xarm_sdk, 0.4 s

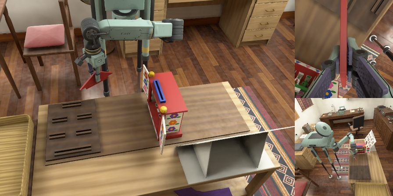R 583 -164 1000, 0 -1 -100, -83 -56 0, 7. Base. Camera 1439 -100 1782, -66 14 -74, 15 99 5
arm.set_servo_cartesian([583.1, -164.0, 999.9, 179.9, -0.6, -55.9])
arm.set_gripper_position(51)
base.move(0.0, 0.0, 0.0)

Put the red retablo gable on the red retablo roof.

arm.set_servo_cartesian([621.2, -65.0, 1046.9, 179.7, 0.2, -35.1])
arm.set_gripper_position(0)
base.move(0.0, 0.1, 0.0)
